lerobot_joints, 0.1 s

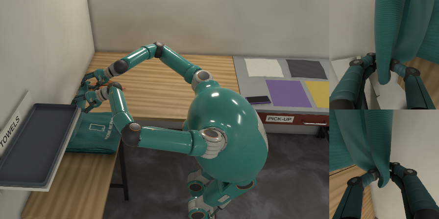R joints 120 70 -76 101 51 -66 69, 711 -192 1082, 86 -1 -51, 51 0 86, 3, tips 0 -13 146, 12 7 148, -12 8 148. L joints 127 41 -77 86 46 -76 78, 715 2 1082, 87 -1 -49, -49 1 -87, 3, tips 0 10 146, 12 -10 148, -12 -10 148. Torso joints 386. Base. Camera 237 1217 2074, 3 -78 -63, -100 -4 0
{"right_j1.pos": 120.2, "right_j2.pos": 70.2, "right_j3.pos": -75.7, "right_j4.pos": 101.2, "right_j5.pos": 51.3, "right_j6.pos": -66.2, "right_j7.pos": 69.1, "right_grip.pos": 2, "right_thumb_x.pos": 0.0, "right_thumb_y.pos": -12.6, "right_thumb_z.pos": 146.2, "right_index_x.pos": 11.5, "right_index_y.pos": 7.1, "right_index_z.pos": 147.7, "right_middle_x.pos": -11.5, "right_middle_y.pos": 7.6, "right_middle_z.pos": 148.4, "left_j1.pos": 126.7, "left_j2.pos": 41.2, "left_j3.pos": -77.4, "left_j4.pos": 85.8, "left_j5.pos": 45.9, "left_j6.pos": -76.3, "left_j7.pos": 78.1, "left_grip.pos": 3, "left_thumb_x.pos": 0.0, "left_thumb_y.pos": 10.2, "left_thumb_z.pos": 145.6, "left_index_x.pos": 11.5, "left_index_y.pos": -10.4, "left_index_z.pos": 148.0, "left_middle_x.pos": -11.5, "left_middle_y.pos": -9.9, "left_middle_z.pos": 147.7, "t1.pos": 385.6, "forward.pos": 0.0, "left.pos": 0.0, "turn_left.pos": 0.0}

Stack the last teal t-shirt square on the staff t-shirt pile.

{"right_j1.pos": 120.0, "right_j2.pos": 71.5, "right_j3.pos": -77.1, "right_j4.pos": 104.7, "right_j5.pos": 50.8, "right_j6.pos": -66.8, "right_j7.pos": 71.6, "right_grip.pos": 0, "right_thumb_x.pos": 0.0, "right_thumb_y.pos": 15.8, "right_thumb_z.pos": 130.7, "right_index_x.pos": 11.5, "right_index_y.pos": -15.9, "right_index_z.pos": 135.3, "right_middle_x.pos": -11.5, "right_middle_y.pos": -16.5, "right_middle_z.pos": 135.6, "left_j1.pos": 125.7, "left_j2.pos": 42.0, "left_j3.pos": -77.3, "left_j4.pos": 89.1, "left_j5.pos": 45.9, "left_j6.pos": -77.8, "left_j7.pos": 80.0, "left_grip.pos": 0, "left_thumb_x.pos": 0.0, "left_thumb_y.pos": -15.5, "left_thumb_z.pos": 131.0, "left_index_x.pos": 11.5, "left_index_y.pos": 13.4, "left_index_z.pos": 136.3, "left_middle_x.pos": -11.5, "left_middle_y.pos": 12.4, "left_middle_z.pos": 136.4, "t1.pos": 386.5, "forward.pos": 0.0, "left.pos": 0.0, "turn_left.pos": 0.0}
